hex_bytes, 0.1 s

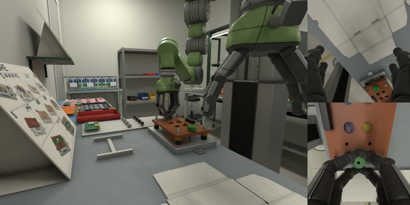R 53 156 665, 0 100 0, -92 0 -40, 0, tips 20 -2 146, 18 4 146, -18 3 146, -18 -2 146. L 164 55 271, 0 100 0, -98 0 19, 126, tips 18 74 147, 18 -74 147, -18 -74 147, -18 74 147. Base. Camera 228, 0 16 99, 100 1 0

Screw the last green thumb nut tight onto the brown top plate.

7F88058017FF7FF783FFF80777582B8008A88398008A583980075383A800800800800800800000800800800800800800800800800800800800800800800
